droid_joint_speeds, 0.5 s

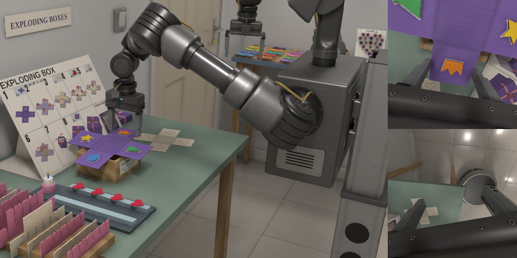R joints 160 44 -132 118 -83 45 -140, 394 -362 273, 0 0 -100, -95 -32 0, 110. L joints 120 7 -127 82 -61 34 75, 592 119 98, 0 0 -100, 100 1 0, 80. Torso joints 638. Base. Camera -158 1318 653, 37 -86 -36, -91 -42 5

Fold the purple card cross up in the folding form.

[0.00, 0.00, 0.00, 0.00, 0.00, 0.00, 0.00, 0.00, -0.06, 0.01, 0.00, 0.02, 0.02, -0.07, 0.02, 0.29, 0.000, 0.000, 0.000, 0.000]
